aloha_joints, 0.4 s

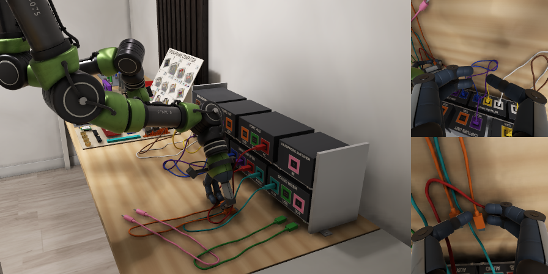R joints -11 10 67 -40 -85 -72, 511 -213 781, 5 0 -100, 1 100 0, 21, tips 0 -20 129, 12 17 130, -12 18 131. L joints -35 -6 110 -29 -108 -60, 406 39 919, 20 -25 -95, 5 97 -24, 20, tips 0 19 129, 12 -18 131, -12 -18 131. Torso joints 736. Base. Camera 114 -978 1305, 39 85 -36, 91 -42 0
[-0.616, -0.110, 1.924, -0.508, -1.881, -1.045, 0.16, 0.000, 0.019, 0.129, 0.012, -0.018, 0.131, -0.012, -0.018, 0.131, -0.185, 0.175, 1.175, -0.697, -1.488, -1.250, 0.16, 0.000, -0.020, 0.129, 0.012, 0.017, 0.130, -0.012, 0.018, 0.131, 0.736, 0.000, 0.000, 0.000]

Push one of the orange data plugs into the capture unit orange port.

[-0.616, -0.110, 1.925, -0.508, -1.882, -1.045, 0.16, 0.000, 0.019, 0.129, 0.012, -0.018, 0.131, -0.012, -0.018, 0.131, -0.187, 0.174, 1.181, -0.698, -1.494, -1.251, 0.18, 0.000, -0.019, 0.130, 0.012, 0.023, 0.134, -0.012, 0.019, 0.131, 0.736, 0.000, 0.000, 0.000]
